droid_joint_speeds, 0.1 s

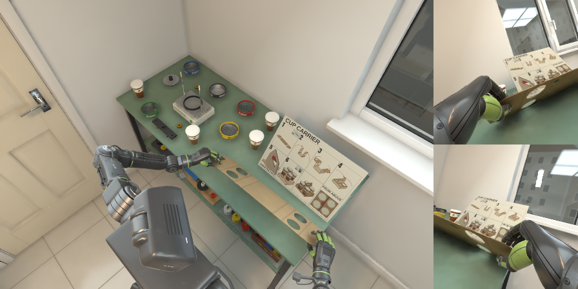R joints -3 35 -1 96 108 -30 -53, 506 -251 92, 49 58 -64, 73 12 67, 28, tips 15 25 124, 21 68 126, 4 69 126, -12 70 122, -28 72 109. L joints 26 70 -66 98 67 28 16, 493 273 92, 55 -54 -63, -71 9 -70, 0, tips 15 -40 124, 18 -52 125, 4 -52 125, -13 -47 122, -27 -48 109. Torso joints 433. Base. Camera -12 -273 1266, 40 43 -81, 71 -70 -3

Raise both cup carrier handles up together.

[0.00, 0.00, 0.00, 0.00, 0.00, 0.00, 0.00, 0.79, 0.001, 0.017, 0.000, 0.000, -0.023, 0.000, 0.000, -0.020, 0.000, 0.000, -0.019, 0.000, 0.000, -0.020, 0.000, 0.00, 0.00, 0.00, 0.00, 0.00, 0.00, 0.00, 1.00, 0.000, 0.000, 0.000, 0.000, 0.000, 0.000, 0.000, 0.000, 0.000, 0.000, 0.000, 0.000, 0.000, 0.000, 0.000, 0.000, 0.000, 0.000, 0.00]
